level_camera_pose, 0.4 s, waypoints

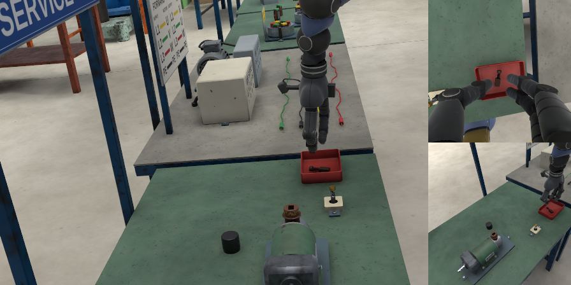R 170 574 1377, -5 99 12, 33 -10 94, 27, tips 0 -26 176, 15 24 178, -15 24 179. Base. Camera 667, -5 37 93, 99 14 0
R543643594495599512533490594027t500500500i500500500m500500500 B500500500

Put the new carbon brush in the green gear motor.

R545639557499600503517498598028i500501500
